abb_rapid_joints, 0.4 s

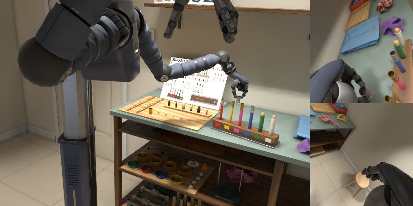R joints -49 80 105 116 98 -107 17, 316 -469 582, 0 0 -100, 100 0 0, 96, tips 15 -12 123, 21 106 124, 4 106 125, -13 107 122, -28 104 102. L joints 23 29 4 83 28 -72 -4, 603 427 183, 0 0 -100, -100 -7 0, 7, tips 15 -31 124, 16 -62 125, 7 -45 67, -10 -42 59, -22 -40 53. Torso joints 851. Base. Camera 282 -1073 643, -7 94 -33, 100 9 3
T_ROB_R: MoveAbsJ [-48.8,79.8,104.5,116.4,97.9,-107.0,17.4], vmax, fine, tool0;
T_ROB_R: g_MoveTo 96.0;
T_ROB_R: Set_thumb [14.9,-12.0,123.1];
T_ROB_R: Set_index [21.1,105.6,124.2];
T_ROB_R: Set_middle [3.9,106.3,125.3];
T_ROB_R: Set_ring [-12.6,106.7,121.6];
T_ROB_R: Set_little [-28.2,104.3,102.2];
T_ROB_L: MoveAbsJ [23.4,28.8,4.4,82.7,28.1,-72.1,-3.9], vmax, fine, tool0;
T_ROB_L: g_MoveTo 7.3;
T_ROB_L: Set_thumb [15.3,-31.1,123.8];
T_ROB_L: Set_index [15.7,-62.2,124.8];
T_ROB_L: Set_middle [6.7,-44.6,66.8];
T_ROB_L: Set_ring [-10.4,-41.9,59.0];
T_ROB_L: Set_little [-21.6,-40.3,53.3];
Set_torso [850.9];
Set_base [0.0,0.0,0.0];

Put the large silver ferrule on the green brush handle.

T_ROB_L: MoveAbsJ [34.5,22.3,-4.1,77.0,23.2,-73.7,-2.1], vmax, fine, tool0;
T_ROB_L: g_MoveTo 0.0;
T_ROB_L: Set_thumb [16.2,-35.4,122.4];
T_ROB_L: Set_index [16.2,-57.9,123.6];
T_ROB_L: Set_middle [6.7,-44.6,66.7];
T_ROB_L: Set_ring [-10.0,-41.6,59.3];
T_ROB_L: Set_little [-21.3,-40.3,53.1];
Set_base [0.0,0.1,0.0];
